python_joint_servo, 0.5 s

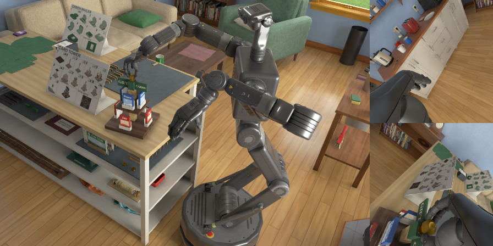R joints 106 22 -101 84 68 -87 92, 579 -112 307, 0 0 -100, 86 -50 -1, 23, tips 16 28 124, 24 66 125, 6 66 125, -10 42 56, -22 42 51. L joints 49 120 -21 133 94 -78 59, 277 430 415, 0 0 -100, -86 -51 0, 96, tips 15 12 123, 21 -106 124, 4 -106 125, -13 -107 122, -28 -104 102. Torso joints 355. Base. Camera 266 1403 1183, 1 -80 -60, -100 -7 7
right.servo_j([1.844, 0.380, -1.763, 1.457, 1.186, -1.522, 1.612])
right.gripper.move(0.023)
right.move_thumb(0.016, 0.028, 0.124)
right.move_index(0.024, 0.066, 0.125)
right.move_middle(0.006, 0.066, 0.125)
right.move_ring(-0.010, 0.042, 0.056)
right.move_little(-0.022, 0.042, 0.051)
left.servo_j([0.853, 2.099, -0.368, 2.313, 1.648, -1.355, 1.025])
left.gripper.move(0.096)
left.move_thumb(0.015, 0.012, 0.123)
left.move_index(0.021, -0.106, 0.124)
left.move_middle(0.004, -0.106, 0.125)
left.move_ring(-0.013, -0.107, 0.122)
left.move_little(-0.028, -0.104, 0.102)
torso.move(0.355)
base.move(0.000, 0.000, 0.000)

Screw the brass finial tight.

right.servo_j([1.790, 0.081, -1.771, 0.967, 1.330, -1.942, 2.176])
right.gripper.move(0.026)
right.move_thumb(0.016, 0.026, 0.124)
right.move_index(0.024, 0.068, 0.125)
right.move_middle(0.006, 0.068, 0.125)
right.move_ring(-0.009, 0.043, 0.056)
right.move_little(-0.022, 0.042, 0.052)
left.servo_j([0.854, 2.098, -0.373, 2.317, 1.645, -1.352, 1.028])
torso.move(0.356)
